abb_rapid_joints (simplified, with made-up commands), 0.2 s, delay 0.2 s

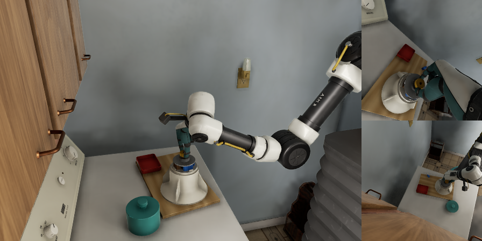R joints 28 1 89 -38 -109 71, 481 -339 167, 0 1 -100, 6 -100 -1, 12, tips 15 28 124, 16 66 125, 6 44 69, -9 41 61, -21 40 56. Torso joints 459. Base. Camera 693 428 634, -23 -88 -40, -97 26 0
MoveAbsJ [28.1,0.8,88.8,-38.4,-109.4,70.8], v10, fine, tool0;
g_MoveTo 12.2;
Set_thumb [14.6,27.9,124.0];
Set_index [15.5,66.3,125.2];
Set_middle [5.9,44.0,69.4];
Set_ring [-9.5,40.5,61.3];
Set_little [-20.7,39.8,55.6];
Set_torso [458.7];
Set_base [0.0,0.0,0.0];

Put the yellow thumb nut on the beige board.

MoveAbsJ [17.9,8.4,107.0,-15.7,-96.3,36.4], v500, fine, tool0;
g_MoveTo 0.0;
Set_thumb [16.1,40.6,120.8];
Set_index [17.1,54.1,121.9];
Set_middle [6.0,44.1,64.6];
Set_ring [-9.6,41.4,57.0];
Set_little [-20.9,40.6,52.5];
